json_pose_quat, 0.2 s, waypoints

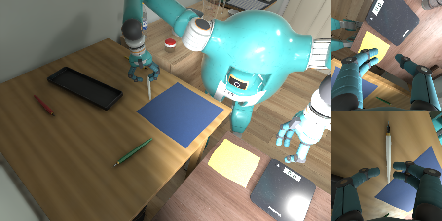R 227 -405 45, -10 17 -98, -37 91 19, 25, tips 0 -22 130, 12 20 131, -12 20 131. L 482 107 118, -1 0 -100, 99 15 -1, 37, tips 0 28 146, 12 -26 147, -12 -26 147. Base. Camera 900 -173 622, -67 -13 -73, -26 96 6
{"right": {"position": [0.227, -0.405, 0.045], "rotation": [0.036, 0.191, -0.977, -0.092], "gripper": 0.025, "thumb": [0.000, -0.022, 0.130], "index": [0.012, 0.020, 0.131], "middle": [-0.012, 0.020, 0.131]}, "left": {"position": [0.482, 0.107, 0.118], "rotation": [0.002, -0.653, -0.757, 0.003], "gripper": 0.037, "thumb": [0.000, 0.028, 0.146], "index": [0.012, -0.026, 0.147], "middle": [-0.012, -0.026, 0.147]}, "base": [0.000, 0.000, 0.000]}

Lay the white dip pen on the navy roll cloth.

{"right": {"position": [0.217, -0.406, 0.041], "rotation": [0.038, 0.185, -0.977, -0.094], "index": [0.012, 0.021, 0.131], "middle": [-0.012, 0.021, 0.131]}, "left": {"position": [0.483, 0.107, 0.118], "thumb": [0.000, 0.027, 0.145]}}
